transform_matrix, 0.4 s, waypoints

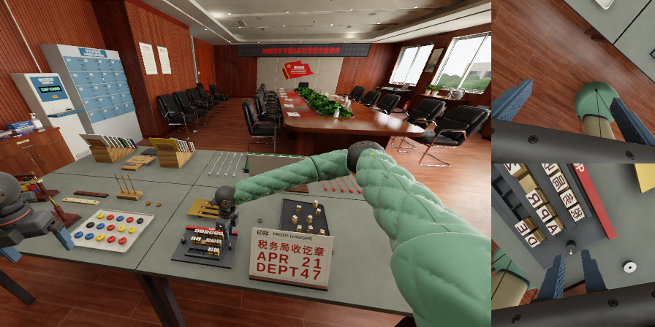R 659 -97 101, 0 0 -100, 75 -67 0, 24. L 593 431 293, 0 0 -100, 0 -100 0, 110. Camera 150 -23 735, 84 -25 -48, -28 -96 0
right matrix: 0.666 0.746 -0.001 0.659 0.746 -0.666 0.002 -0.097 0.001 -0.002 -1.000 0.101; gripper: 0.024
left matrix: 1.000 0.000 0.000 0.593 0.000 -1.000 -0.003 0.431 0.000 0.003 -1.000 0.293; gripper: 0.110

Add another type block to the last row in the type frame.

right matrix: 0.932 0.362 -0.006 0.688 0.362 -0.932 -0.004 -0.225 -0.007 0.001 -1.000 0.102
left matrix: 1.000 0.001 0.001 0.593 0.001 -1.000 -0.002 0.432 0.001 0.002 -1.000 0.293
